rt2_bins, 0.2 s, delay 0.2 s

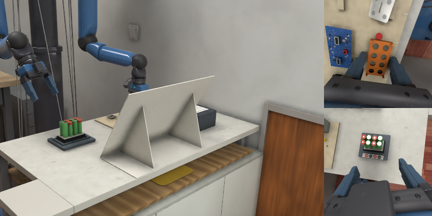R 512 -31 174, 39 37 -84, 68 -73 0, 94. L 303 394 23, -1 -1 -100, -90 -43 1, 56. Base. Camera 1901 -63 562, -90 32 -31, 33 94 4

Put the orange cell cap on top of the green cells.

0 128 128 128 128 128 128 0 128 128 128 128 128 128 212 128 128 128
